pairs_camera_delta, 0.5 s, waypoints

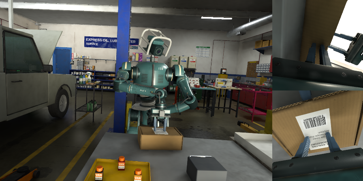R 139 228 1070, -4 100 -2, 100 4 8, 46. L 128 256 1177, 6 37 -93, 7 -93 -36, 12. Base. Camera 1243, 5 -99 -12

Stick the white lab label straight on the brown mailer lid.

R: position x=-3 y=+1 z=+43 rotation rx=+1.1 ry=+0.1 rz=+0.1 | L: position x=+0 y=+0 z=-3 rotation rx=+0.1 ry=-0.1 rz=+0.0 grip=+1
